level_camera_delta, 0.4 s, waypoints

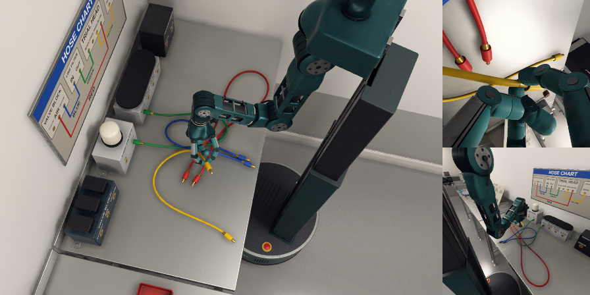R 16 1340 588, 16 78 -61, 38 -62 -69, 19, tips 0 29 105, 10 6 149, -11 6 149. Base. Camera 1440, 5 90 43, 100 -5 0

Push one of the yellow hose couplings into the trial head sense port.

R482492576497561506485t500500501i484490489m517490488 B500500500
